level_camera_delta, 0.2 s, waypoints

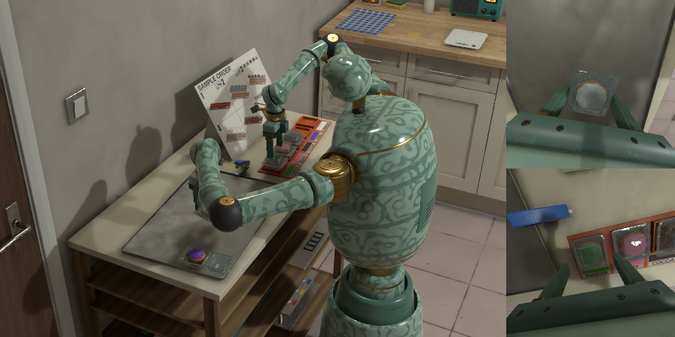R 65 1194 2061, 1 100 0, 39 0 92, 79. L -148 1211 1711, 0 100 1, 79 1 -61, 74. Base. Camera 1275, 0 53 85, 100 1 0

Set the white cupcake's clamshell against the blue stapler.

R500500500 L507500529500543500498 B500500500
